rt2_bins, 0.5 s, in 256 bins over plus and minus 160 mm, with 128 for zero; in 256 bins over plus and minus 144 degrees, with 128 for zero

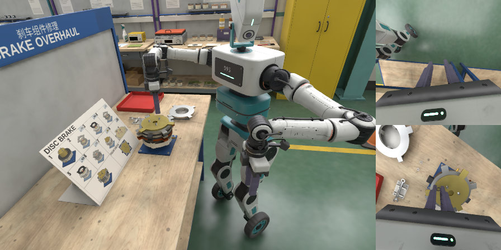R 461 -164 181, 0 1 -100, 34 94 1, 12. L 356 409 85, 0 0 -100, 45 89 0, 36. Base. Camera 792 773 707, -40 -74 -54, -86 50 -6

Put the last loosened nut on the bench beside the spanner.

0 111 71 126 128 128 91 254 177 31 142 128 128 103 183 128 128 128
